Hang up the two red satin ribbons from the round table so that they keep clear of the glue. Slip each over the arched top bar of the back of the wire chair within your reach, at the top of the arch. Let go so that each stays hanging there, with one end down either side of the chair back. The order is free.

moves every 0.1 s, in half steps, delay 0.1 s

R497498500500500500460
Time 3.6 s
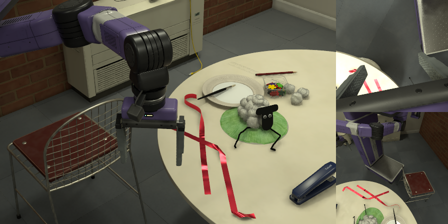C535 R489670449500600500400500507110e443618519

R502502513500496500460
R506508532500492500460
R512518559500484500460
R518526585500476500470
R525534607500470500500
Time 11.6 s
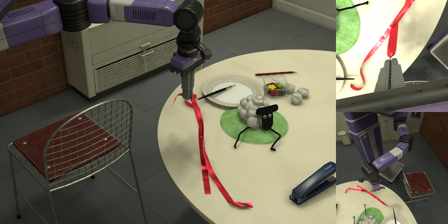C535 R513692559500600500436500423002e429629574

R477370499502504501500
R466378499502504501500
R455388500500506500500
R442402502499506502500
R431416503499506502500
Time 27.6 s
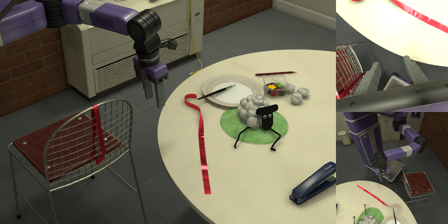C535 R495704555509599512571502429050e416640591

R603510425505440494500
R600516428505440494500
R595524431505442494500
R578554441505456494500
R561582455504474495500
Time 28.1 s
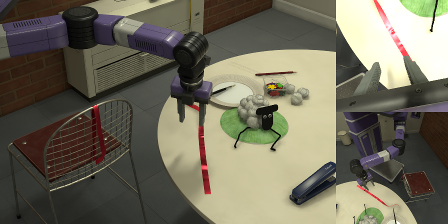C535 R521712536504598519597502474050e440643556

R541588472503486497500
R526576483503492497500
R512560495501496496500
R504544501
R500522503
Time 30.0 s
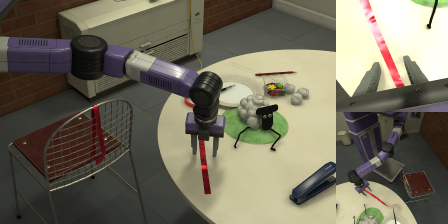C535 R526733531504598521598500482050e443654542

R493504499500498500500
R497506500
R497508500
R497508500
R498508499
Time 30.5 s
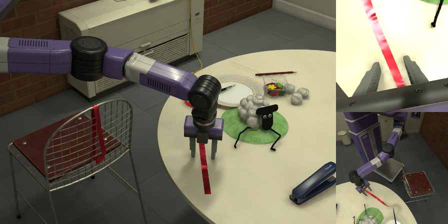C535 R526735531504598521598500483050e443655543

R498496499
hold
hold
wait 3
R499496502500500500460
R499498502500500500460
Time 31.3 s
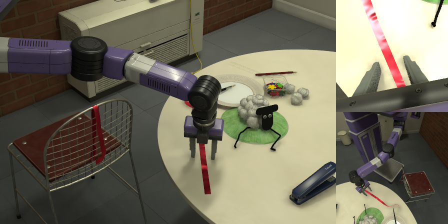C535 R526735531504598521599500483050e443655543

R498498499500500500460
R498498499500500500460
R498498499500500500474
hold
hold
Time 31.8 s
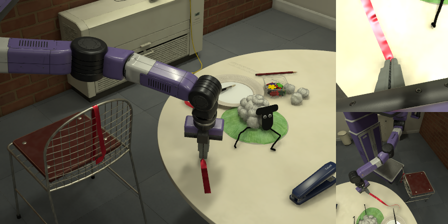C535 R526735531503598521599500483001e443655542

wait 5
R497494500500500500509
R497488500
R500474500500502500500
R500462500
R496448502500508500500
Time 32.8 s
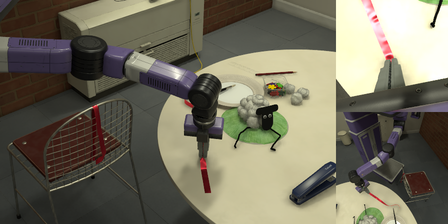C535 R526732531504598521598500482002e443653543

R495438503499514502500
R495422503499520502500
R492412503499526502500
R492398503497536503500
R489388504496542505500
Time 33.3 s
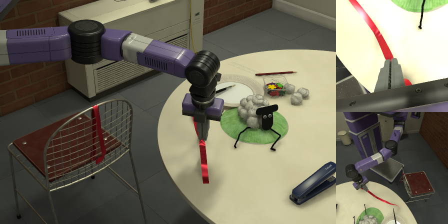C535 R525713532507598519593501464002e441641553

R483382507496550505500
R478380510496556505500
R471386515496564505500
R464396516495570506500
R453410523496570507500
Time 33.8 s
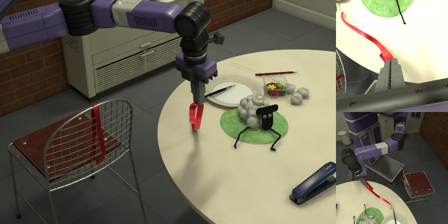C535 R519682535511599511561502421002e434626565

R444422528496572507500
R433438534498574509500
R425450540499572507500
R416466544499572507500e438478571
R408482550498570509500
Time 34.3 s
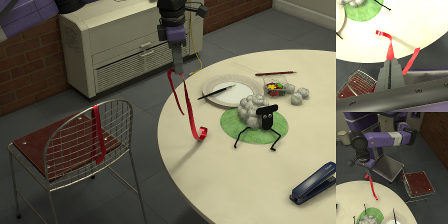C535 R502664544510599502497502400002e420618582

R404498554501566508500
R403510559501560508500e422494567
R402520560501554508500e412496567
R403528562500550506500
R409538564500544506500e413514557
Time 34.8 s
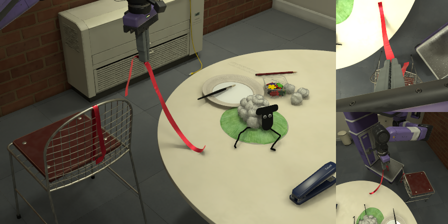C535 R476666559504600499442502418002e398618601

R414544565500538506500e410506548
R420548563502532504500
R426552563500526503500
R430554561500518503500
R436554558502514501500
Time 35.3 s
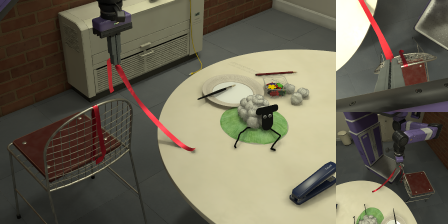C535 R454679577501600499420500440002e374625613

R441552555502510501500
R447550552502508501500
R455544545502506501500
R460538539502506501500
R467530532
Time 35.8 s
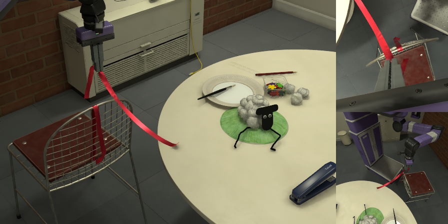C535 R440693591500600500415500447002e358634616

R472524526
R479518521
R484512515
R489508509
R493504505
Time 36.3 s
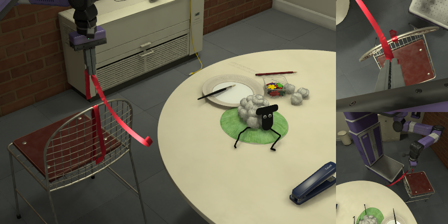C535 R433699597500600500414500448002e351637617

hold
R498500499
hold
hold
hold
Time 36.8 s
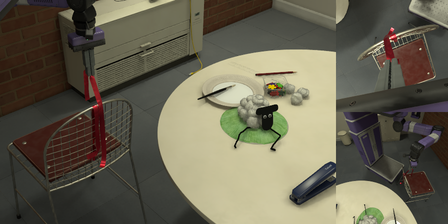C535 R433700598500600500414500448002e350637617

hold
hold
R501498498
hold
hold
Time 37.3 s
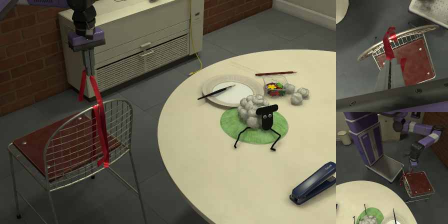C535 R433700598500600500414500448002e350637617

hold
hold
hold
hold
hold
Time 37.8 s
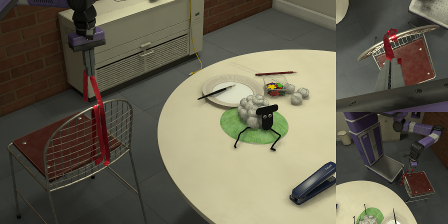C535 R433700598500600500414500448002e350637617

hold
hold
hold
hold
hold
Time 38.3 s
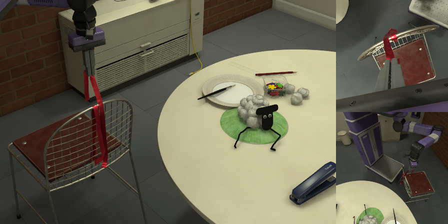C535 R433700598500600500414500448002e350637617

hold
hold
hold
hold
hold
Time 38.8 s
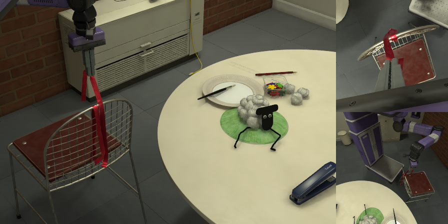C535 R433700598500600500414500448002e350637617

hold
hold
hold
hold
hold
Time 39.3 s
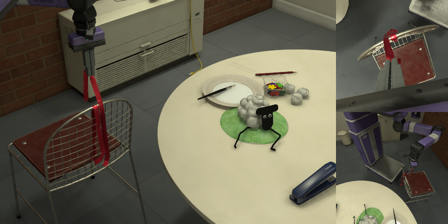C535 R433700598500600500414500448002e350637617

hold
hold
hold
hold
hold
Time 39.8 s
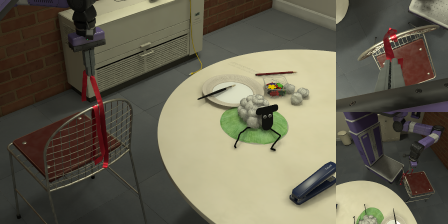C535 R433700598500600500414500448002e350637617

hold
hold
hold
hold
hold
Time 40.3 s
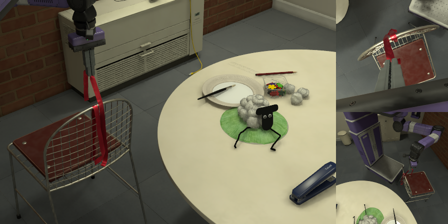C535 R433700598500600500414500448002e350637617

hold
hold
hold
hold
hold
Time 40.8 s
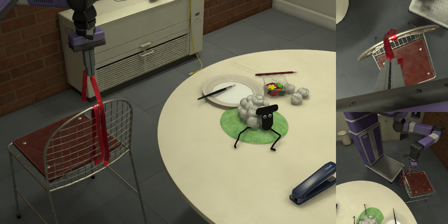C535 R433700598500600500414500448002e350637617

hold
hold
hold
hold
hold
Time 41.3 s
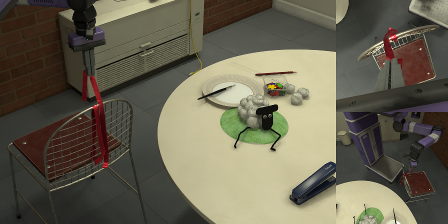C535 R433700598500600500414500448002e350637617

hold
hold
hold
hold
hold
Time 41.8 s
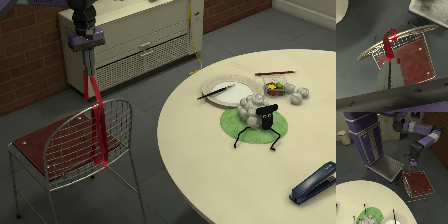C535 R433700598500600500414500448002e350637617

hold
hold
hold
hold
R492510503
